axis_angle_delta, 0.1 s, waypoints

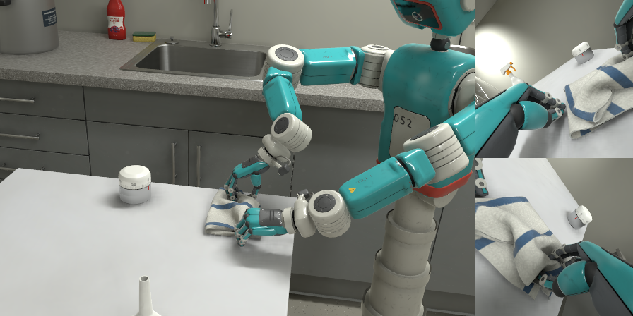R 437 -109 932, 10 6 -99, 79 -62 4, 20, tips 11 18 81, 14 47 82, 3 50 82, -9 45 81, -18 45 72. L 513 -10 936, 19 -55 -81, -77 43 -47, 0, tips 9 -31 81, 15 -34 83, 2 -32 82, -9 -32 81, -18 -34 72. Camera 996 592 1452, -55 -71 -43, -80 60 4

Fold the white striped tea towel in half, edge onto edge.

right position: -0.1 0.0 -0.1; rotation: 0.62 0.75 0.22 0.2; gripper: 2.2; thumb: -0.1 -0.3 0.0; index: 0.0 -0.1 0.0; middle: 0.0 -0.1 0.0; ring: 0.0 -0.1 0.0; little: 0.0 0.0 0.0
left position: 0.0 0.0 0.2; rotation: 0.17 -0.69 -0.70 1.1; gripper: 0.1; thumb: 0.0 -0.3 -0.1; index: -0.1 0.2 -0.1; middle: 0.0 0.1 -0.1; ring: 0.0 0.0 0.0; little: 0.0 0.0 0.0
